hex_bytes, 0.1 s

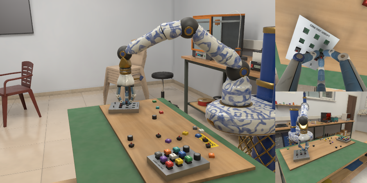R -71 394 1301, -1 100 1, -3 1 -100, 14, tips 0 -13 146, 14 8 146, -14 9 146. Base. Camera 462, -1 25 97, 100 4 0

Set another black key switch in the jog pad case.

8057F984280080080DFF9800800800800800800800800800800800800
